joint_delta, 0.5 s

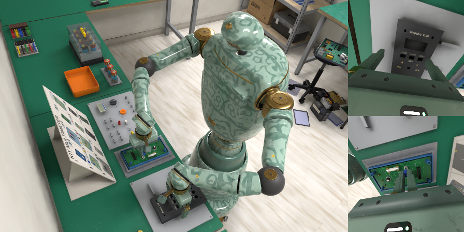R joints 89 7 -91 74 113 -103 12, 524 2 873, 0 -1 -100, 100 -4 0, 8. L joints 91 48 -98 95 110 -91 73, 514 268 854, 0 0 -100, -4 -100 0, 110. Torso joints 290. Base. Camera 880 688 1953, -40 -55 -73, -85 51 8

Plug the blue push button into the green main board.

R486499498495482513491492 L500500500500500500499500 B500500500
